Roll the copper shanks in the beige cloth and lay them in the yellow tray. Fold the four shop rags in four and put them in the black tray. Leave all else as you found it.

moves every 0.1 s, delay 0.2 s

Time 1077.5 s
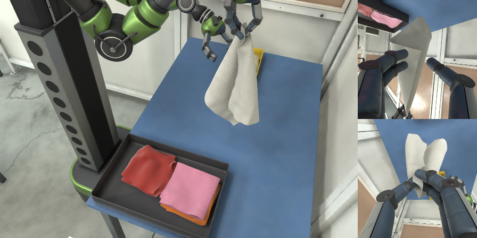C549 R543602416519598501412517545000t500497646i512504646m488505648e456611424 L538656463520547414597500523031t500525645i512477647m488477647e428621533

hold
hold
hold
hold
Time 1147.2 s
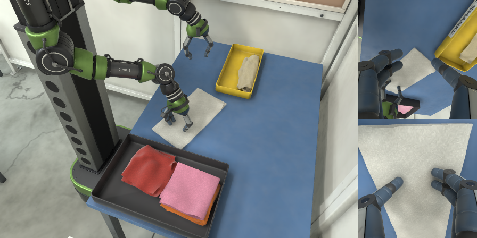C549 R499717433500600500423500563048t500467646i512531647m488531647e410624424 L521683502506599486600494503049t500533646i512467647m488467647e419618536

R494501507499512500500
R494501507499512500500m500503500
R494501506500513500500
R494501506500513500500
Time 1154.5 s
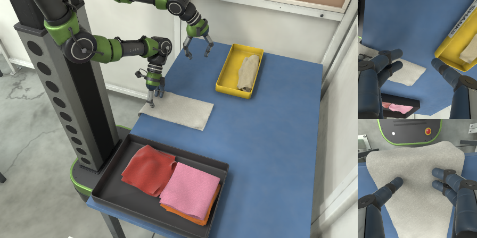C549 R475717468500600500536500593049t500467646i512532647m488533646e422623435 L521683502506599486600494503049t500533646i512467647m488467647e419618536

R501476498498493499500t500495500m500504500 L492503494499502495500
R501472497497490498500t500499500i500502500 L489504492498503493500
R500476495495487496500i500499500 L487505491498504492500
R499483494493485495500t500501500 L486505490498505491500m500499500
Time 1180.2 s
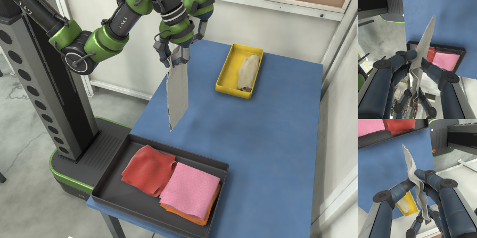C549 R494624412485597519415478548000t500492646i512504648m488504648e427627425 L504624436471595491588523458000t500505646i512491648m488493648e458621496

B471445499
B471444499
B472446499
B475450499
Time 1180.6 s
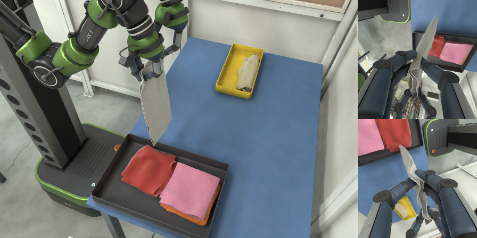C549 R474623395486597520415478548000t500492646i512504648m488504648e409627410 L485623420471595491588523458000t500505646i512491648m488493648e440621481

B478458499
B483468499
B489479500
hold
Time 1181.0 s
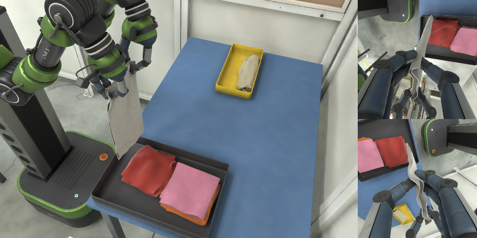C549 R455623379486597520415478549000t500492646i512504648m488504648e390626395 L466623404471595492588523458000t500505646i512491648m488493648e422621466

hold
hold
hold
hold
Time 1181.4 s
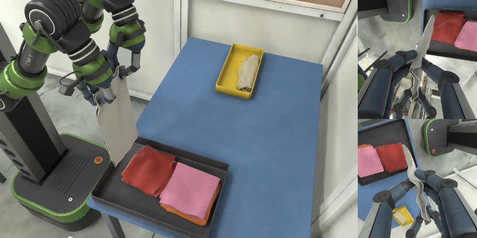C549 R451623376486597520415478549000t500492646i512504648m488504648e386626391 L462623400471595492588523458000t500505646i512491648m488493648e417621462

hold
hold
hold
hold
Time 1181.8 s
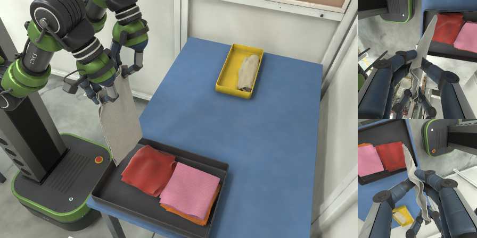C549 R451623377486597520415478549000t500492646i512504648m488504648e386627391 L462623401471595491588523458000t500505646i512491648m488493648e417621462

hold
hold
hold
hold
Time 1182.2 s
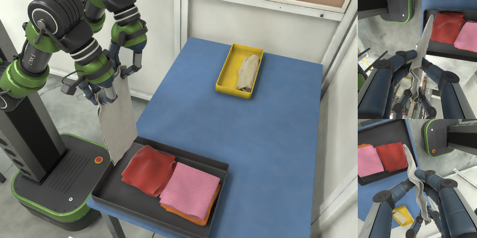C549 R451623376486597520416478549000t500492646i512504648m488504648e386627391 L462623401471595491588523458000t500505646i512491648m488493648e417621462

hold
hold
hold
hold
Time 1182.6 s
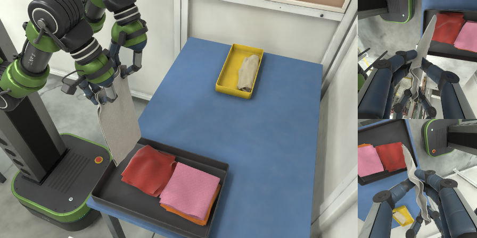C549 R451623376486597520415478549000t500492646i512504648m488504648e386627391 L462623401471595491588523458000t500505646i512491648m488493648e417621462

hold
hold
hold
hold
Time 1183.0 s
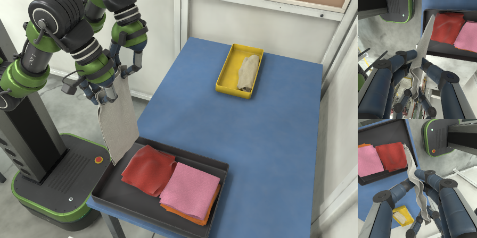C549 R451623376486597520416478549000t500492646i512504648m488504648e386627391 L462623401471595491588523458000t500505646i512491648m488493648e417621462

hold
hold
hold
R499500501 L499500501
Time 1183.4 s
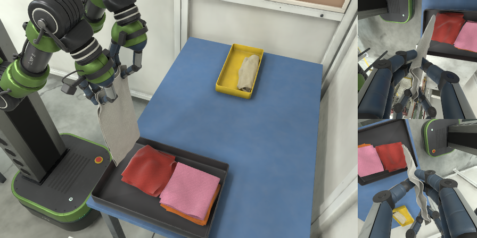C549 R451623376486597520415478549000t500492646i512504648m488504648e386627391 L462623401471595491588523458000t500505646i512491648m488493648e417621462

R499504501e501504500 L499504501e501504500
R499512501e501512499 L499512501e501512500
R499519501e501520499 L499520501e501520500
R499522501e502522499 L499522501e502522499
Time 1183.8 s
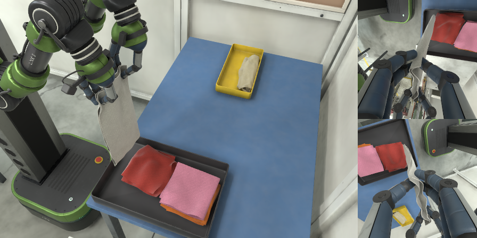C549 R451624376486597520415478549000t500492646i512504648m488504648e386627391 L462624401471595491588523458000t500505646i512491648m488493648e417621462

R499518501e502518499 L500518501e502518499
hold
R499503501
hold
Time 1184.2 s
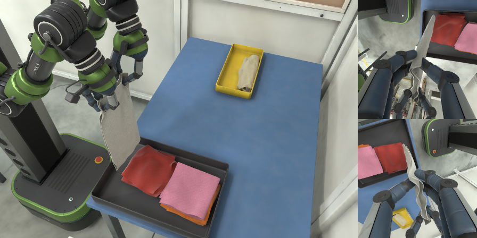C549 R451630376486597520416478549000t500492646i512504648m488504648e386633391 L462630401471595491588523458000t500505646i512491648m488493648e417628462

hold
hold
hold
hold
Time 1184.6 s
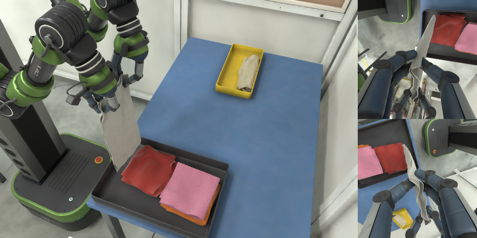C549 R451631376486597520415478549000t500492646i512504648m488504648e386635391 L462631401471595491588523458000t500505646i512491648m488493648e417629462

L499499501
hold
R499501501 L499501501
R500504501 L499504501
R501509500 L500509501500499500500
R503514499 L502514501
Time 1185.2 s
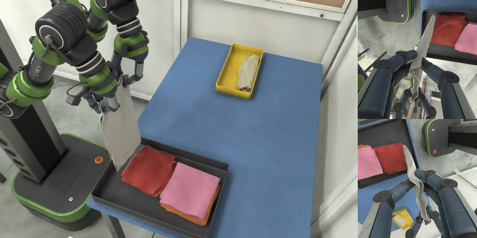C549 R451632376486597520415478549000t500492646i512504648m488504648e386635391 L462632401471595491588523458000t500505646i512491648m488493648e417629462

R506516498 L505516499500498500500
R509516496501500501500 L509516497
R512514495501501501500 L513513496500498501500
R515511493501501501500 L516511494
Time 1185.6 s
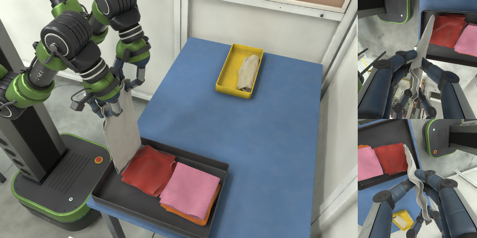C549 R453636376486597520416478549000t500492646i512504648m488504648e384636392 L463636400471595491588523459000t500505646i512491648m488493648e416630463

R517510492501501501500 L518510493500499502500
R518509492501501502500 L518510493500499502500
R518510492 L518510493
R517510493500501500500 L517510493
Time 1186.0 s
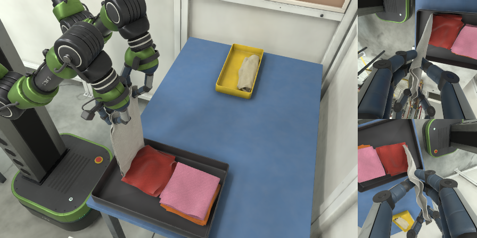C549 R458640373484596522416475549000t500492646i512504648m488504648e385635391 L469640398469595491588525460000t500505646i512491648m488493648e418629463

R516512493 L517512493
R516512493499501499500 L516512494
R516513493 L516513494500500499500
R516513493499501499500 L516513494
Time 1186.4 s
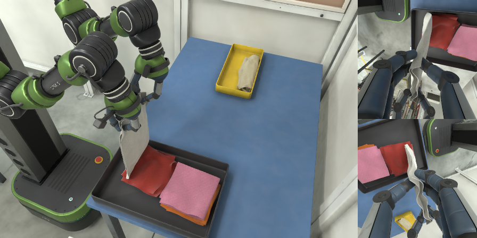C549 R464644371484596522417474549000t500492646i512504648m488504648e388632389 L474644395468594491588526461000t500505646i512491648m488493648e421626462

R516514493 L516514494
R515513493500501499500 L516513494499499498500
R515514493499501498500 L515514494
R515514494 L514514494499500497500
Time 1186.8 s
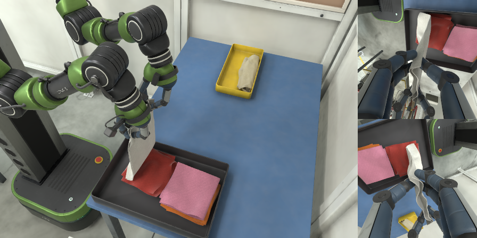C549 R470649368484596522417475550000t500492646i512504648m488504648e390630388 L480648393469595491588526461000t500505646i512491648m488493648e424624461

R514515494498501497500 L514514494499500497500
R514515494498500497500 L514514494499500497500
R514515494498500497500 L515515495498500497500
R514515494498500497500 L514515495498500497500
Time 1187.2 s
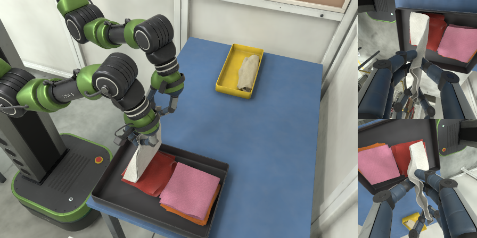C549 R475654366486597521417477551000t500492646i512504648m488504648e391629388 L485653390471595490589523461000t500505646i512491648m488493648e425622460

R514515494498500497500 L514516495498500496500
R514515494498500496500 L514515495498500496500
R513515494498500496500 L514516495498500496500
R513516494498500496500 L514515495498500496500
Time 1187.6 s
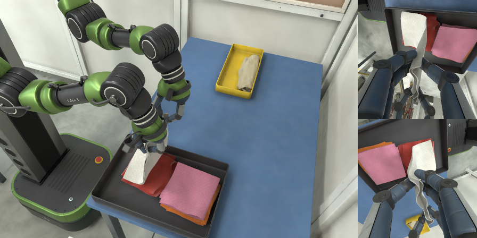C549 R480659363489598519417481552000t500492646i512504648m488504648e392628387 L490659388474596489590519460000t500505646i512491648m488493648e426620459

R513516494497500496500 L513516495498500496500
R513516495497500496500 L513516495498500495500
R512516495497500496500 L512517495498500495500
R512516495498500495500 L512517495498500495500
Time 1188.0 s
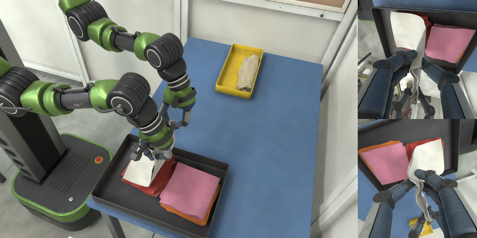C549 R485664361493598517416485552000t500492646i512504648m488504648e393627387 L495664386478597487590515460000t500505646i512491648m488493648e428619459

R512516495498500495500 L512516495498500496500
R513517495497500495500 L513516495498499496500
R512515495 L512515496498499496500
R510513496498500497500 L509513497498500496500
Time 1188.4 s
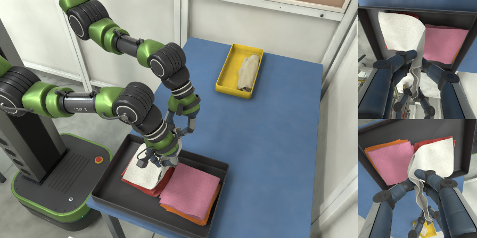C549 R489670359497599514415490552000t500492646i512504648m488504648e394627387 L499670384483597485591510460000t500505646i512491648m488493648e429617458

R506508497 L506509498
R503504499499501498500 L503504500499500498500
R500501500
hold
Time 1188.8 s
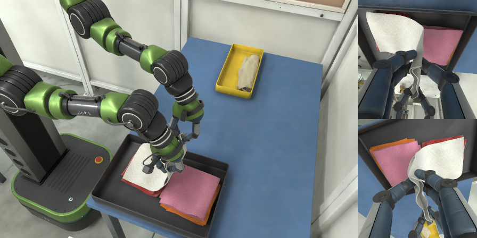C549 R492674358500599512415494552000t500492646i512504648m488504648e395626387 L503674382486598483591506460000t500505646i512491648m488493648e430615457

hold
hold
hold
hold
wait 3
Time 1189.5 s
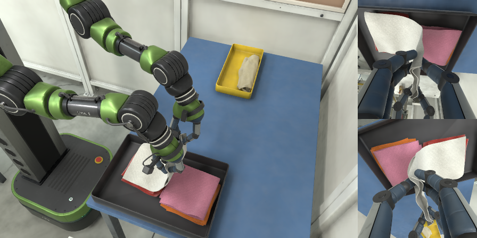C549 R493675358501599512415495553000t500492646i512504648m488504648e394626387 L503674382487598483591505460000t500505646i512491648m488493648e430615457

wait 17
R496499502499499499500 L496499503500500498500
R493499504498499497500 L493499504499500497500
R489500506497499495500 L488500506498500495500
R485501508496499494500 L485500509497500494500
R482502510496499493500 L482501511497500493500
R481504511495499493500 L481502511497500492500
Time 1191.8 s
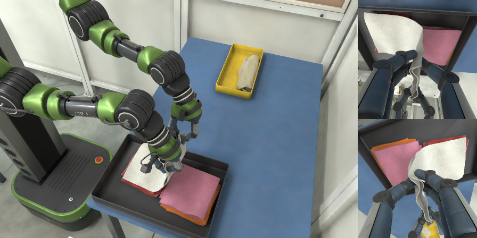C549 R491675358504599510415498552000t500492646i512504648m488504648e392629388 L502675383490598482592502460000t500505646i512491648m488493648e427619459

R481505510495499492500 L481504511497500492500
R482507510495499492500 L482506511496500492500
R482508510496499492500 L482507510496500492500
R482510510496499493500 L481508510497499492500
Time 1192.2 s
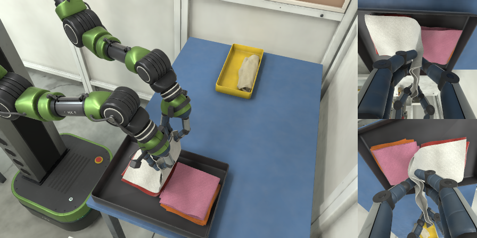C549 R486676361512599505414507551000t500492646i512504648m488504648e382637392 L496675386498598479591493460000t500505646i512491648m488493648e419630465

R482511510496499493500 L481509510497499492500
R482512510495499493500 L481511511497499492500
R482513510495499492500 L482512510496499492500
R482514510496499492500 L482512510496499492500
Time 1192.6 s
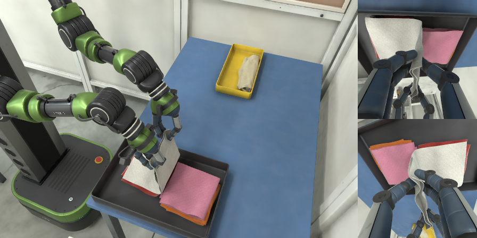C549 R481679364520598500415517550000t500492646i512504648m488504648e372643396 L491678389507597475591483461000t500505646i512491648m488493648e411638471

R482514509496499493500 L482513510497499493500
R483515509496498493500 L482514510497500493500
R483516509496498493500 L483515509497500493500
R484517509497498493500 L483515509497500493500
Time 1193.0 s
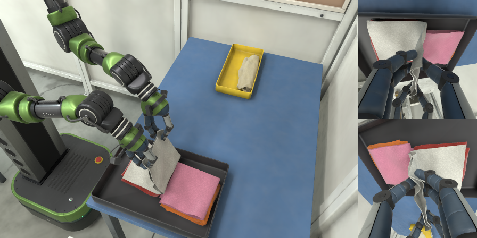C549 R475684367528596496416527548000t500492646i512504648m488504648e362648399 L485682392516594471589474463000t500505646i512491648m488493648e403644478

R484518509497498494500 L483516509497499493500
R484518508497498494500 L483516509497499493500
R484518508496498494500 L484517509498499493500
R485519508496498493500 L484517508498499494500
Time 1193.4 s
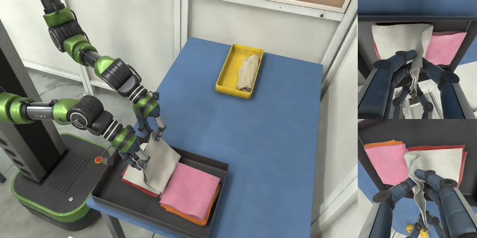C549 R470689370535593493417535544000t500492646i512504648m488504648e352651402 L480687394523592468587466464000t500505646i512492648m488493648e396648484

R485519508497498493500 L485517508497500494500
R486520508497498494500 L485518508497500494500
R486520507497499494500 L485518508497500493500
R487520507497499494500 L486519508498500494500
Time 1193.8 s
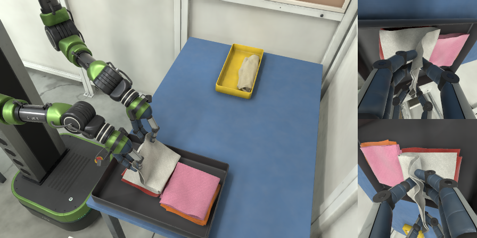C549 R466695372542590490419542541000t500492646i512504648m488504648e344653404 L476693397530589466585459466000t500505646i512492648m488493648e390650489

R488520507497499494500 L486519507498500494500
R489520506497499495500 L487519506498500494500
R490518505498499496500 L489517506498500495500
R492514504498499496500 L491513505498500496500
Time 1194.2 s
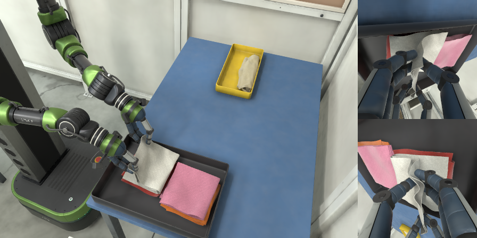C549 R462702374548587488422549539000t500492646i512504648m488504648e337654406 L471699399536586464581452467000t500505646i512492648m488493648e385652494

L495508503
R497504502
hold
hold
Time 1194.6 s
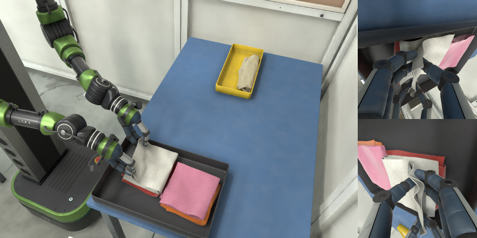C549 R459707376552584486423553537000t500492646i512504648m488504648e334654407 L468704400540583462579448468000t500505646i512492648m488493648e383653497

L499499501
hold
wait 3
R500500500 L500499500
hold
